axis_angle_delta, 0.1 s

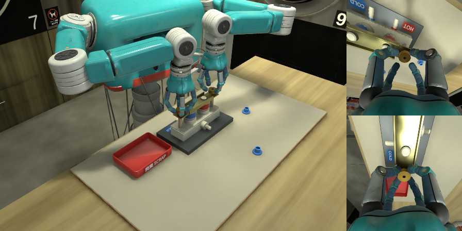R 423 -94 912, 0 0 -100, 90 -43 0, 21, tips 0 -18 123, 17 0 123, 0 17 123, -17 0 123. L 381 59 923, 0 1 -100, -99 13 0, 35, tips 0 24 123, 24 0 123, 0 -24 123, -24 0 123. Base. Camera 1110 -539 1477, -69 42 -58, 52 85 -1

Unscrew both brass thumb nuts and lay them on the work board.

right position: -0.1 0.0 0.0; rotation: 0.00 0.00 1.00 29.5; gripper: 0.7; thumb: 0.0 1.0 -0.4; index: -1.4 0.1 -0.6; middle: 0.0 -1.4 -0.7; ring: 1.1 0.1 -0.5
left position: 0.0 0.1 0.0; rotation: 0.00 0.00 -1.00 29.5; gripper: 3.5; thumb: 0.0 0.0 0.0; index: 0.0 0.0 0.0; middle: 0.0 0.1 0.0; ring: 0.0 0.0 -0.1
base: 0.0 0.0 0.0
